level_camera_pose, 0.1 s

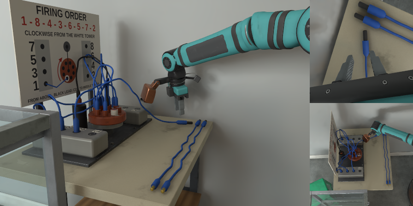R 108 274 1066, 12 97 23, 30 18 -94, 38. Camera 1142, 0 22 97, 100 0 0
R527568517512597523530518406038

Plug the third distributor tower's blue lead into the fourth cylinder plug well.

R527570517514597522531517407038
